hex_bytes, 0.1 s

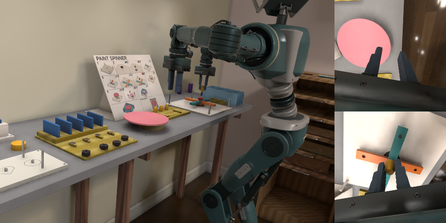R 227 280 1663, 0 100 0, 100 0 -8, 18. L 49 210 1175, 0 100 1, 64 0 -77, 32. Base. Camera 389, 3 25 97, 99 -10 0

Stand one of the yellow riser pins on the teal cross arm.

89A88C870800800800EBA800800800800800800B60800800800
